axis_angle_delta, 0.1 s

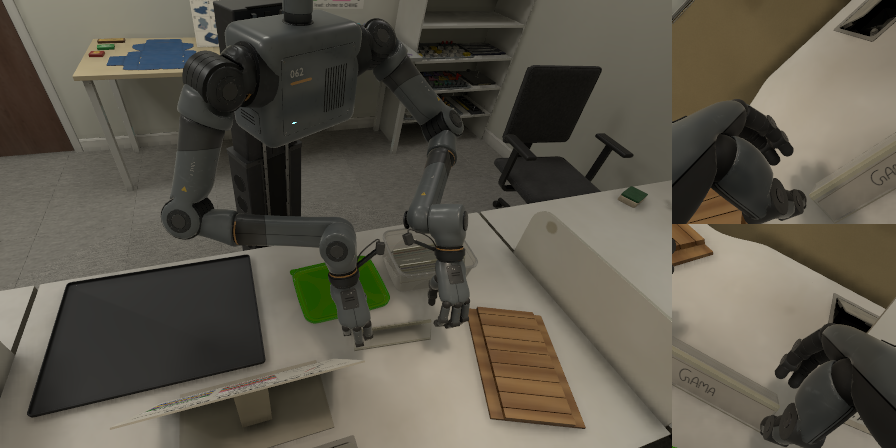R 476 -163 83, -8 27 -96, 83 -52 -21, 42, tips 17 17 124, 26 76 125, 6 76 124, -13 40 67. L 582 -12 106, -3 2 -100, -85 52 3, 38, tips 17 -20 124, 26 -74 125, 6 -74 124, -15 -75 121. Base. Camera 737 -553 814, -50 54 -68, 68 73 7

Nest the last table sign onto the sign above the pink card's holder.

right position: 0.0 0.0 0.0; gripper: 4.2; thumb: 0.0 0.0 0.0; index: 0.0 0.0 0.0; middle: 0.0 0.0 0.0; ring: 0.0 0.0 -0.1
left position: 0.5 -0.6 -3.5; rotation: -0.63 -0.76 -0.16 0.4; gripper: 3.9; thumb: 0.0 0.1 0.0; index: 0.0 -0.1 0.0; middle: 0.0 -0.1 0.0; ring: 0.0 0.0 0.0
base: 0.0 0.0 0.0
